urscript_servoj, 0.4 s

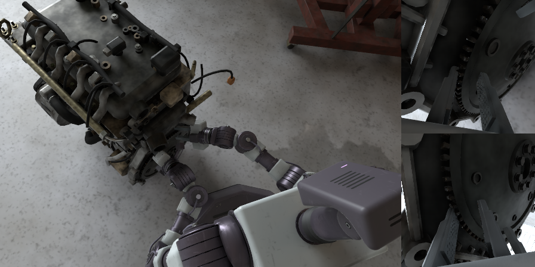R joints 13 1 -30 84 -29 -31 -40, 531 127 290, 53 69 -50, -74 8 -67, 30. L joints -2 19 -42 113 64 -53 -73, 478 227 292, 75 24 -62, -46 -49 -74, 29. Torso joints 252. Camera 79 272 1416, 34 -20 -92, -32 -94 8
servoj([0.2288, 0.0178, -0.5194, 1.4630, -0.5003, -0.5475, -0.6981]) # right
rq_move(181) # right
servoj([-0.0403, 0.3273, -0.7275, 1.9708, 1.1179, -0.9316, -1.2827]) # left
rq_move(183) # left
set_torso([0.252])

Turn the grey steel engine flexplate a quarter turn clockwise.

servoj([0.2422, 0.0202, -0.5022, 1.4090, -0.5054, -0.4992, -0.6889]) # right
rq_move(254) # right
servoj([-0.0058, 0.2856, -0.7392, 1.9313, 1.1559, -0.9184, -1.3507]) # left
rq_move(255) # left
set_torso([0.250])
